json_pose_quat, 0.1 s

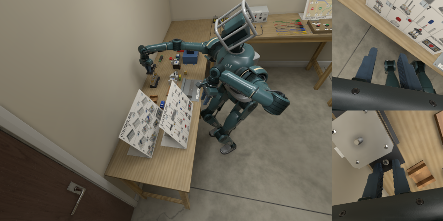R 565 -443 1021, -3 -4 -100, -64 77 -1, 17. L 381 217 1160, 30 -6 -95, -19 -98 0, 35. Base. Camera 717 807 1912, -11 -64 -76, -92 35 -16
{"right": {"position": [0.565, -0.443, 1.021], "rotation": [0.019, 0.342, -0.939, 0.012], "gripper": 0.017}, "left": {"position": [0.381, 0.217, 1.160], "rotation": [0.016, 0.983, -0.094, 0.155], "gripper": 0.035}, "base": [0.000, 0.000, 0.000]}

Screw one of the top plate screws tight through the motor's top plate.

{"right": {"position": [0.566, -0.443, 1.021], "rotation": [0.019, 0.541, -0.841, 0.007]}}
